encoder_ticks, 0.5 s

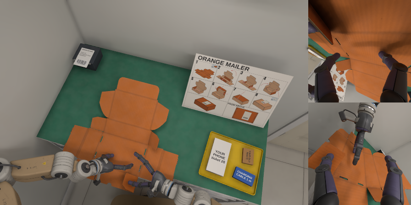R joints 23 30 -63 117 -11 -16 79, 334 52 894, 38 90 -20, 71 -14 69, 126, tips 0 -75 146, 0 74 147. L joints 77 46 -97 125 -43 -30 45, 374 123 839, 36 -48 -80, 36 86 -36, 99, tips 0 57 146, 0 -59 146. Torso joints 466. Base. Camera 205 -45 1896, 41 4 -91, 10 -100 0
2309,2394,1336,3375,1920,1866,2950,126,0,-75,146,0,74,147,2924,2570,943,3470,1561,1712,2564,99,0,57,146,0,-59,146,466,0,0,2048

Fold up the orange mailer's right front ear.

2303,2389,1339,3364,1920,1873,2942,126,0,-73,147,0,75,147,2905,2580,943,3452,1590,1736,2533,108,0,66,146,0,-59,146,465,0,0,2048
